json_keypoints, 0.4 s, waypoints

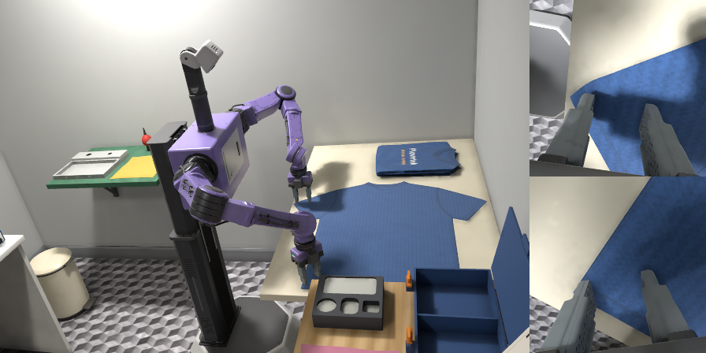R 428 -294 28, 0 0 -100, 71 70 0, 44. L 317 200 26, 0 -1 -100, 100 -1 0, 44. Base. Camera 756 -1526 1068, -29 84 -45, 96 24 -17
{"right": {"points": [427.9, -294.2, 147.9, 405.4, -316.4, 27.8, 451.1, -271.5, 28.0]}, "left": {"points": [317.3, 201.0, 146.4, 349.3, 200.1, 26.4, 285.3, 200.6, 26.4]}, "base": [0.0, 0.0, 0.000]}

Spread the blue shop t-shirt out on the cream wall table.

{"right": {"points": [427.6, -294.4, 134.6, 405.2, -316.6, 14.5, 450.8, -271.7, 14.7]}, "left": {"points": [317.1, 200.6, 134.1, 349.2, 199.7, 14.2, 285.1, 200.1, 14.1]}}
